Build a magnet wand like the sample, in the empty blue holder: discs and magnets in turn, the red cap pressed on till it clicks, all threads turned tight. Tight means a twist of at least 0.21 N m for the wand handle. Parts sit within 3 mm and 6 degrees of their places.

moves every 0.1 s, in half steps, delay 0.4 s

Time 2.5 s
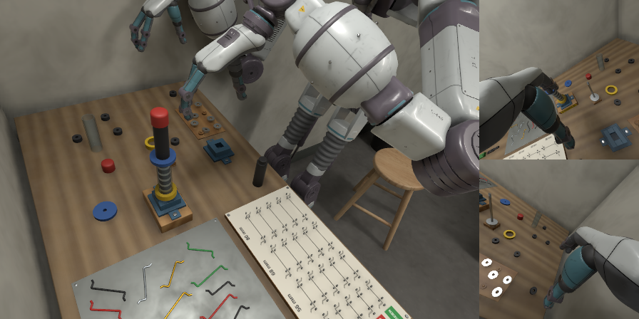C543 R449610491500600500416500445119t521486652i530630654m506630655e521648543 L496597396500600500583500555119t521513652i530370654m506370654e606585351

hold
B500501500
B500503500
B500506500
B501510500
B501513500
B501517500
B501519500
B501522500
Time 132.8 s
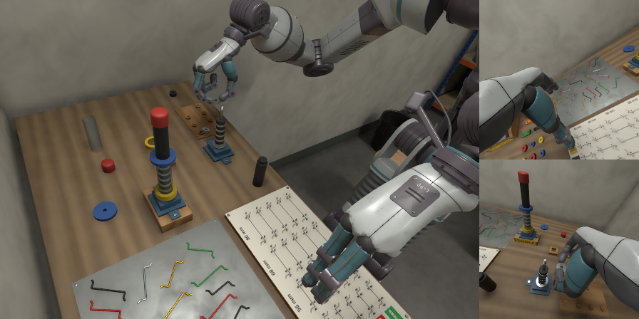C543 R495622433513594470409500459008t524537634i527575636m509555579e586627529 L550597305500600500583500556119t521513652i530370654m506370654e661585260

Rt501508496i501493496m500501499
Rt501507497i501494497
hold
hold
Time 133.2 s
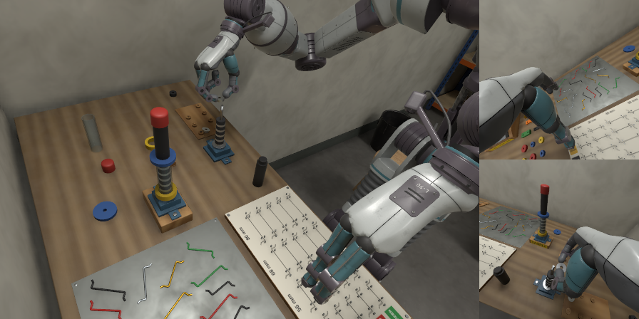C543 R498617428519594472417500445008t524537634i527575636m509555579e578623530 L550597305500600500583500556119t521513652i530370654m506370654e661585261

hold
R509500484505500504500
R517502472510500507500
R514506475508500507500
R506510487t501508497i501493497
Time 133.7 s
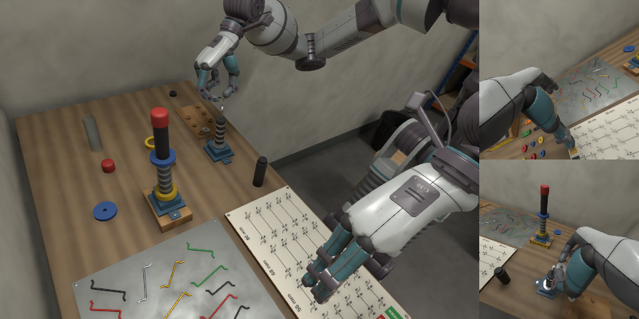C543 R498617428519594471417500445009t524537634i527575636m509556578e578623530 L550597305500600500583500556119t521513652i530370654m506370654e661585261

R503514497t501507497i501494497
R499518502
R499536502
R500552500
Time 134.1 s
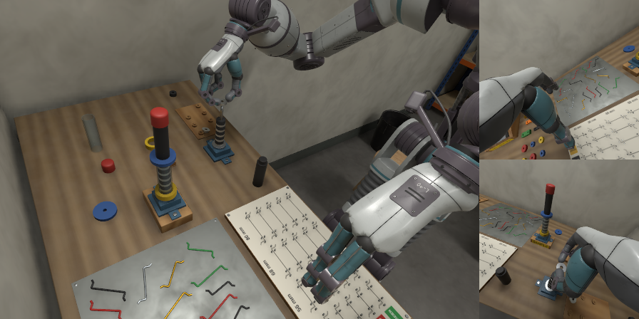C543 R500617424516596476416500445009t524537634i527575636m509556578e575622530 L550597305500600500583500556119t521513652i530370654m506370654e661585261

R501548498
R500532500
R500516500499500502500
hold
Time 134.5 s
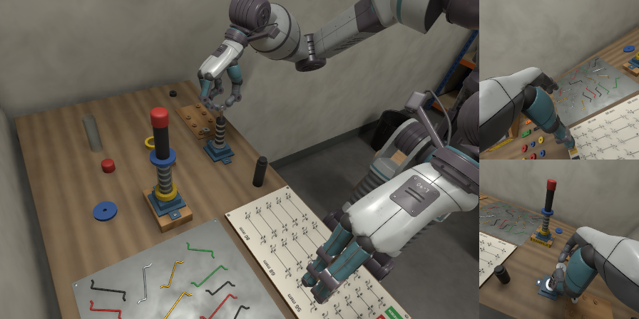C543 R500622424515596476416500445009t524537634i527575636m509556578e578623530 L550597305500600500583500556119t521513652i530370654m506370654e661585261

hold
hold
Rt500504499i500497499
Rt500500501i500499500
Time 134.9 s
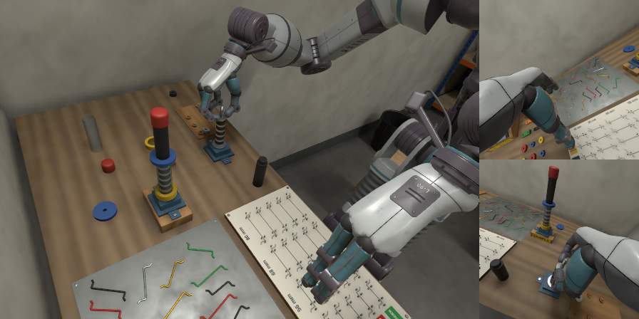C543 R500629424515596476416499445009t524537634i527575636m509556578e583625529 L550597305500600500583500556119t521513652i530370654m506370654e661585260

Rt500499500i500501500
hold
Rt500498500i500502500
Rt500496499i499506499m500499506
Rt500494499i499509499m500499507
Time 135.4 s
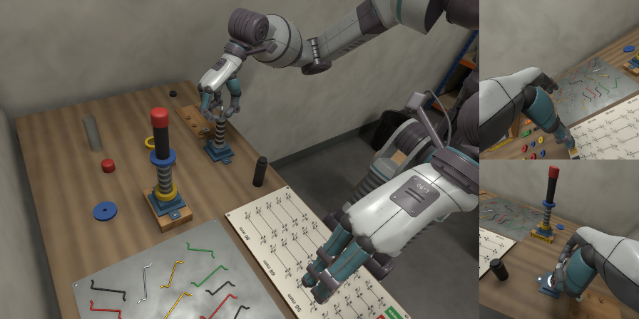C543 R500630424515596476416499445009t524536634i527575637m509556578e583625529 L550597305500600500583500556119t521513652i530370654m506370654e661585260

Rt500494499i499508499m500500507
Rt500498500m500500507
Rm500499506
Rt500501500m500499505
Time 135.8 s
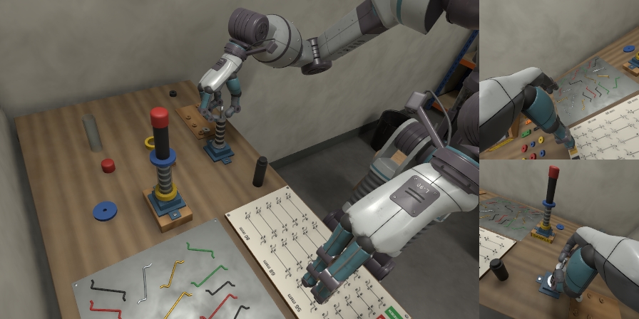C543 R500630424515596476416499445012t524534634i527578636m509556580e583625529 L550597305500600500583500556119t521513652i530370654m506370654e661585261

hold
R499498504m500500502
R495498509
R484498525500502500500e505498506
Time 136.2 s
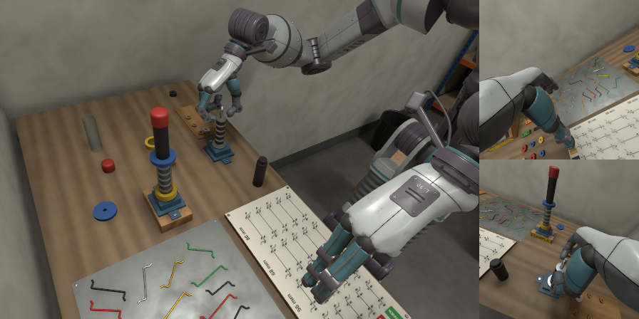C543 R500630424515596476416499445020t524530633i526585635m509555590e583625529 L550597305500600500583500556119t521513652i530370654m506370654e661585261

R469500547500506500500e511496512
R456510571500516500500e525498514
R450522585498528499500
R450534592498536499500
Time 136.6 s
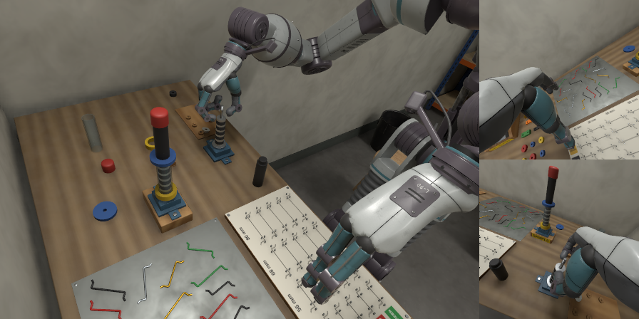C543 R500629424515596476417499445019t524530633i526585635m509554593e583625530 L550597305500600500583500556119t521513652i530370654m506370654e661585261

R451536594498538499500
R449536594498538499500
R450536592500540500500
R450538592499540502500
